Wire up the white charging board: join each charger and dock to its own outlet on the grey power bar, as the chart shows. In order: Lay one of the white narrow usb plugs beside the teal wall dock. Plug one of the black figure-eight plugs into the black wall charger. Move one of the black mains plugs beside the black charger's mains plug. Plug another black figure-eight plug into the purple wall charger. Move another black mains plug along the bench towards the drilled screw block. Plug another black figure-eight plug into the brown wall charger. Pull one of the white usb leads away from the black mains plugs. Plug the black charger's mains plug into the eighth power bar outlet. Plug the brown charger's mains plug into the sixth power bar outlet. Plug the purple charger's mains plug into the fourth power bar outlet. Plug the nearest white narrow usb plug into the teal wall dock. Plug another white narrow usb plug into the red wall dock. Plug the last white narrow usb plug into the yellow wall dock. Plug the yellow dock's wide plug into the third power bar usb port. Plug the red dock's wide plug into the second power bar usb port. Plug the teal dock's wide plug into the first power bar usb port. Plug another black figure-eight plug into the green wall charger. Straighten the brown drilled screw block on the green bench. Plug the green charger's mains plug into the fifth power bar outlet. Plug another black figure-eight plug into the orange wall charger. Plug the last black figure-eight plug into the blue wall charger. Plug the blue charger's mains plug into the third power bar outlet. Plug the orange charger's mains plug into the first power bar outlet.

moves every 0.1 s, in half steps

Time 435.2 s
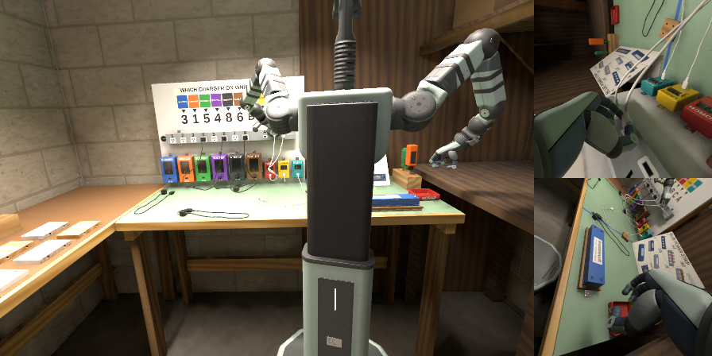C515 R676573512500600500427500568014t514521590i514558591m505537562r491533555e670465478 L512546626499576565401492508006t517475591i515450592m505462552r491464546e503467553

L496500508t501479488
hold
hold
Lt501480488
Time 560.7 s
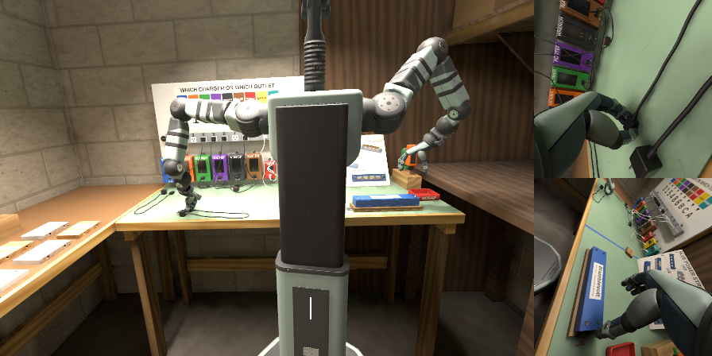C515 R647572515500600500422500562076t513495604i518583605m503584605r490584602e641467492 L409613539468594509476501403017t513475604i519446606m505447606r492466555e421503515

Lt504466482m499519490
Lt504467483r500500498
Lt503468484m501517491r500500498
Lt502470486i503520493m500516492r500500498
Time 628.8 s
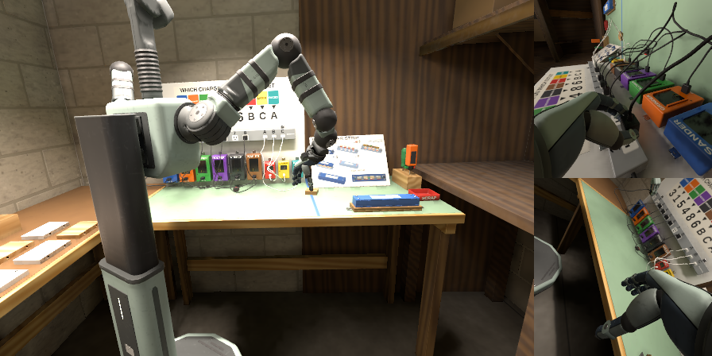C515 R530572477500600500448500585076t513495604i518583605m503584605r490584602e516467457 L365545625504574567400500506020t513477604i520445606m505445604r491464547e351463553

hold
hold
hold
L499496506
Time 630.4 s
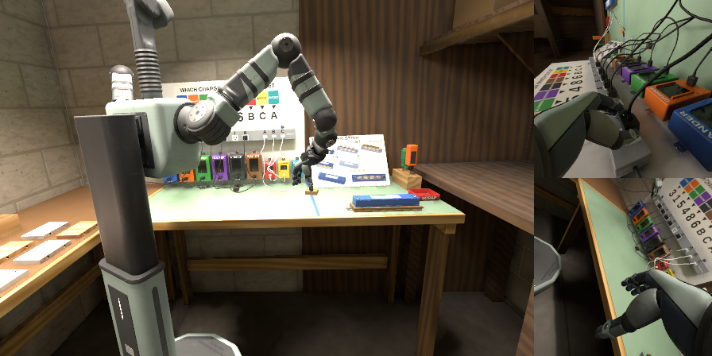C515 R530572477500600500448500585076t513495604i518583605m503584605r490584602e516467457 L366544631505574567400502505020t513477604i520445606m505445604r491464547e350466555

Lt502478492i498512495m500508497
Lt501479493i498512496
Lt502476491i498513495m499509496
Lt502472488i498516494m499512495
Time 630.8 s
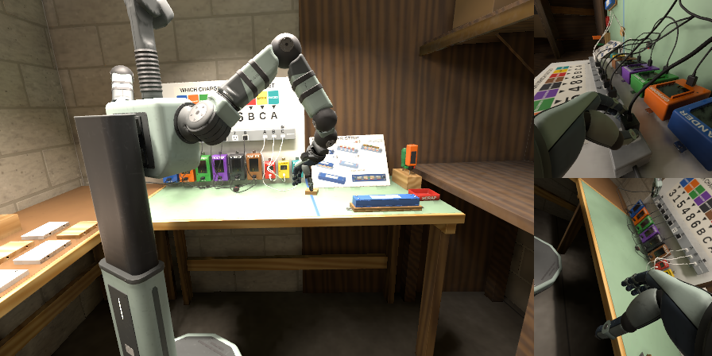C515 R530572477500600500448500585076t513495604i518583605m503584605r490584602e516467457 L366544632505574567400502505020t513477604i520445605m506445604r491464547e349466555

Lt503469487i498517494m499513495
hold
L498498501
L498498504t503470487
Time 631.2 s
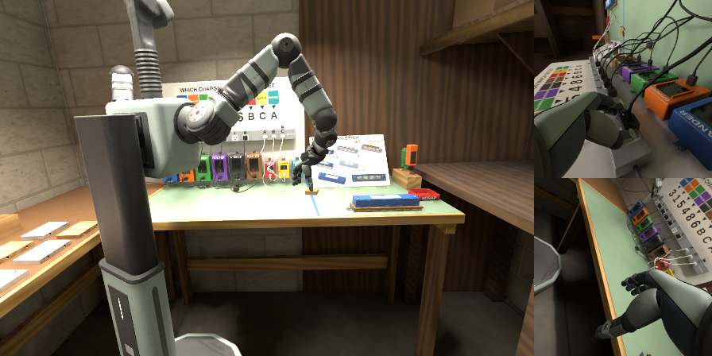C515 R530572477500600500448500585076t513495604i518583605m503584605r490584602e516467457 L366544632505574567400502505019t513476604i521445605m505445605r491464547e349466555

L498498508t503473489i497515495m500511496
L497500514t502475490i497514495m500510496
L498500516t502477491
L497500514t501478492i498514495m499509496
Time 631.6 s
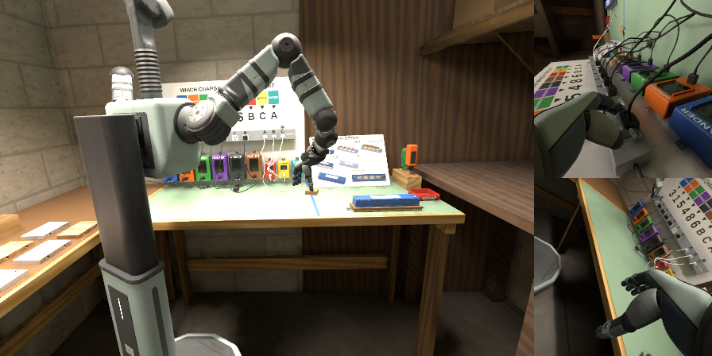C515 R530572476499600500448500585076t513495604i518583605m503584605r490584602e516467457 L366544633505575566400502505019t514476604i520445605m506445605r491464547e349467556

Li498513495
Lm499509497
Lt501477491i498514495m499510496
Lt501474490i498516495m499512496
L497500507t501479492i498513496m499510496
L499500503t500493498i499504499m500503499
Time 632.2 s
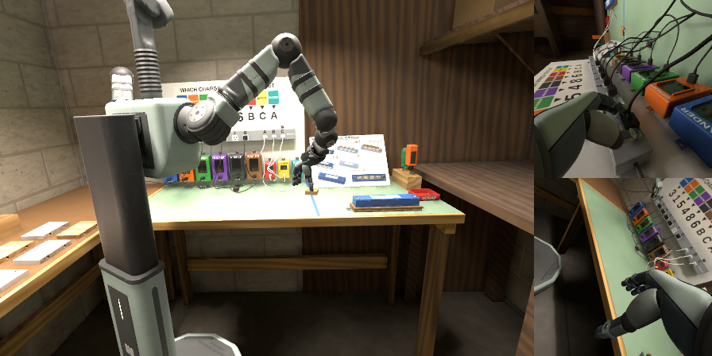C515 R530572476499600500448500585076t513495604i518583605m503584605r490584602e516467457 L366544633505575566400502505019t514476604i521444605m506444604r491464547e349468556

L500498500t500501500i499500500m500499500
L500498500500500500500i499499500
L499498498t500501500i500499500m500499500
L497502485i500499500m500499500
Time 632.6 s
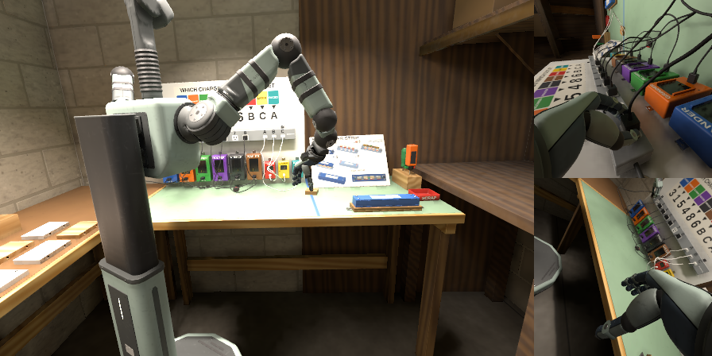C515 R530572477499600500448500585076t513495604i518583605m503584605r490584602e516467457 L366544634504575566400502505023t514479604i520443605m506443605r491464547e349467556

L498504471501500502500t500501500i500498500m500498500
L498504461t500501500m500498500
L497502462501500502500m500499500
L498502475t500502500r500501501
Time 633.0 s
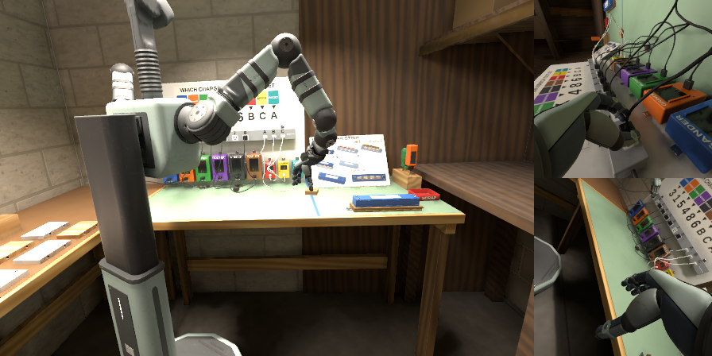C515 R530572477500600500448500585076t513495604i518583605m503584605r490584602e516467457 L365545627504574567400501505026t514480604i520441605m506441605r491464547e351464554

Lt499501500m499500500r500501504
L499500498t499501500r500502506
Lr500501506
Lt499499500i500501500m500501500r500501505
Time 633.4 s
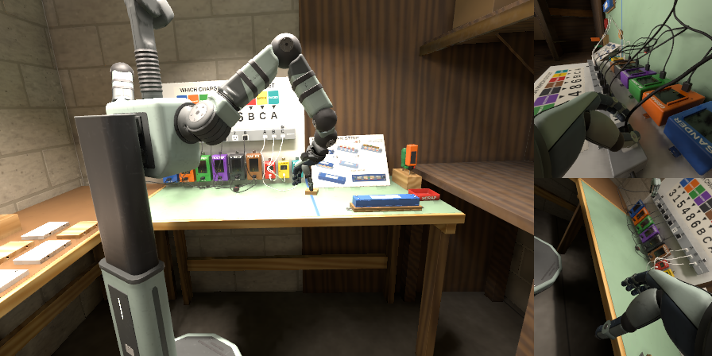C515 R530572477500600500448500585076t513495604i518583605m503584605r490584602e516467457 L365545626504574567400500505027t513481604i520441605m505441605r491466552e351464553

L498498497500502500500t499496500i500505500m500504500
L498500497r500500502
Lt500496500i500505500m500504500
L499500498t500496500i500505500m500504500
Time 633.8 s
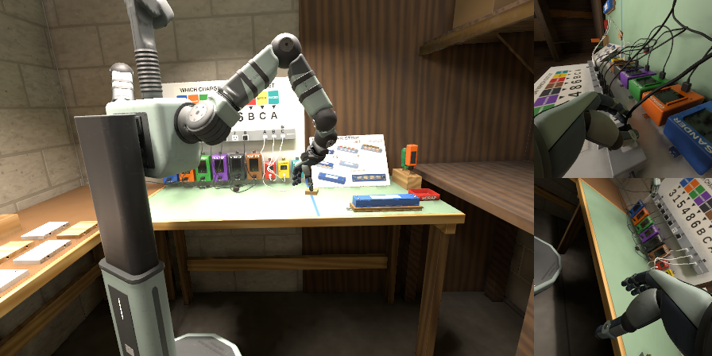C515 R530572477500600500448500585076t513495604i518583605m503584605r490584602e516467457 L365545626504574567400500506019t513477604i520446605m505445605r491466555e350464554

Li500505500m500504500
L499498498t500497500i500505500m500504500
L499498503t500497500i500504500m500504500
L500498507t500496500m500504500
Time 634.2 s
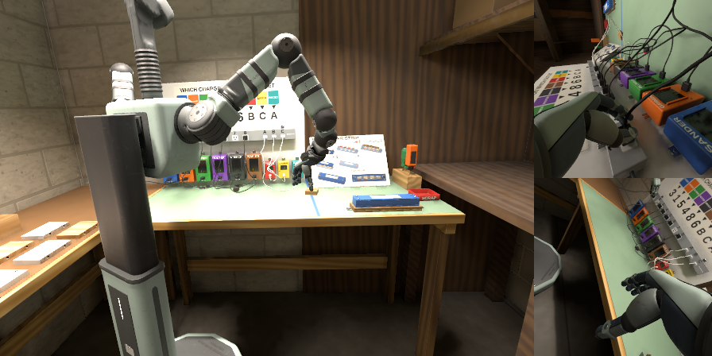C515 R530572477500600500448500585076t513495604i518583605m503584605r490584602e516467457 L365545627504574567400500506011t513473604i520451605m505449605r491466555e350464554

L499500513t500496500
L496500519501500502500t500498499i499502499m500501500
L495498525t501488496i498506498m499505498r500500498
L495500529t502479491i498511496m498510496
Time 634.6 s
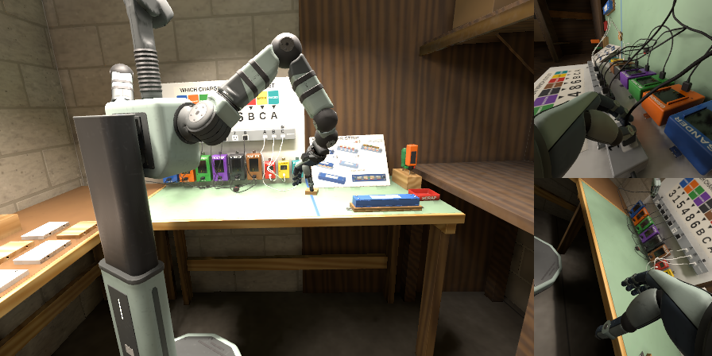C515 R530572476499600500448499585076t513495604i518583605m503584605r490584602e516467457 L366545627504575566400500507003t513468603i519454605m506451604r491466555e350465555

L490502533t503475488i497514494m498513494r500500497
L487504535t503476487m498514495
L491502537t503479489m499513496r500500498
L495500537t503480490i501509496m499511497r500500498
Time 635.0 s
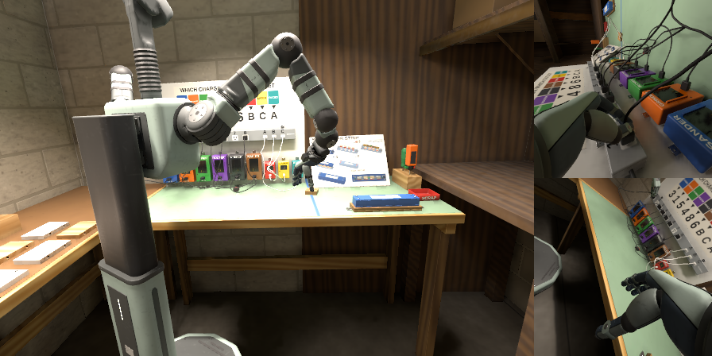C515 R530572475499600500448499585076t513495604i518583605m503584605r490584602e516467457 L365546628505575566400500508000t512464602i515458603m505452602r491466552e349467556

Lt503481490i502509496r500500498
Lt502483492i502508497m498509498r500500498
L493498526t501487494i500506497m498508498r500500498
Lt501489496i499505498m498507499r500499498
